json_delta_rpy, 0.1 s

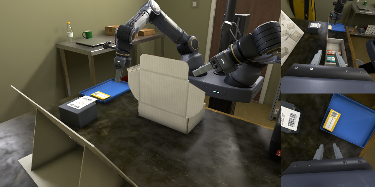R 604 -285 129, 11 -18 -98, -86 -52 0, 31. L 637 150 272, 2 -82 -58, -100 -3 1, 43. Base. Camera 1313 444 515, -70 -58 -42, -63 77 -1

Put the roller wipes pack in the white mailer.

{"right": {"position": {"x": 8.2, "y": -23.7, "z": -2.0}, "rotation": {"roll": 0.0, "pitch": 0.0, "yaw": -7.0}}, "left": {"position": {"x": 2.1, "y": -14.3, "z": -1.8}, "rotation": {"roll": -0.4, "pitch": 0.3, "yaw": -0.6}, "grip": 0.36}}
